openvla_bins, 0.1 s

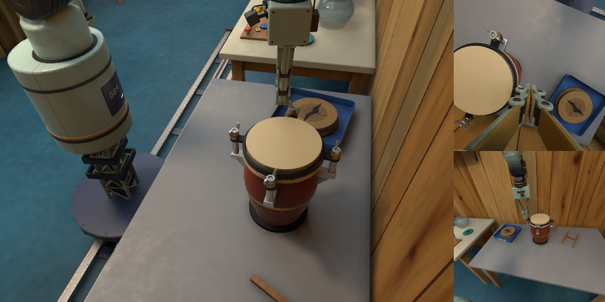R 136 -135 810, 6 70 71, 8 -71 70, 0. Base. Camera 1470, -7 -69 -72

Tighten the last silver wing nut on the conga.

134 126 129 128 128 128 0 128 128 128
